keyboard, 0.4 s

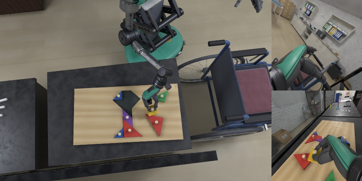R 84 1254 253, 16 72 -67, -97 0 -24, 4, tips 15 30 125, 17 55 126, 7 44 65, -10 42 58, -22 41 52. L 592 1064 766, -24 20 -95, -96 9 26, 96, tips 15 12 123, 21 -106 124, 4 -106 125, -13 -107 122, -28 -104 102. Camera 1354, 0 96 28, 100 0 0

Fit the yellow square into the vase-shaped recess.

R> a72 f1 w48 e5 x4 ring -1 1 -1 little 0 0 -1
